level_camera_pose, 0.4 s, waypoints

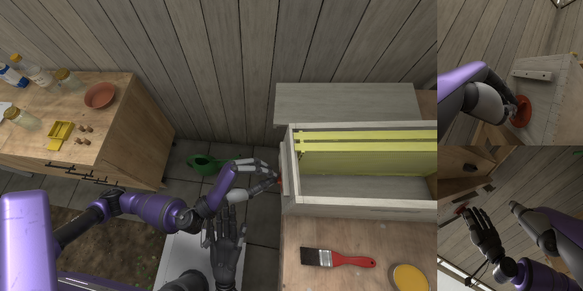R -132 894 -3, -16 -93 34, 15 31 94, 49, tips 97 182 130, 46 246 176, 8 269 179, -31 253 170, -69 211 155. L 78 729 197, 97 21 9, -5 59 -80, 0, tips 26 -78 214, 37 -95 219, 7 -91 218, -22 -89 213, -48 -92 191. Camera 1684, -14 90 42, 99 15 0
R467724249484407534515531594049t500500500i500500500m500500500r500500500l500500500 L519682299597521509495559420000t500500500i500500500m500500500r500500500l500500500

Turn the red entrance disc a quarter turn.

R467724249484407534515531594050i501505493l499504495 L520683298598516514496580440000t501504502i499504499m501500500r500501500
